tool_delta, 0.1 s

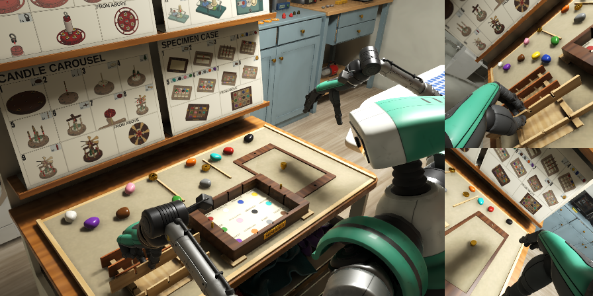R 316 524 1112, -2 100 1, -72 -2 69, 96, tips 15 -12 123, 21 106 124, 4 106 125, -13 107 122, -28 104 102. L -150 636 609, 0 100 0, 66 0 -75, 0, tips 15 -40 124, 23 -54 126, 5 -54 125, -10 -40 59, -21 -40 53. Base. Camera 709, 0 50 87, 100 -1 0

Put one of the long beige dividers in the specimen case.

R500500500t500500500i500500500m500500500r500500500l500500500 L527496465500499500500t502486495i498508497m500506497r500499499l500500499
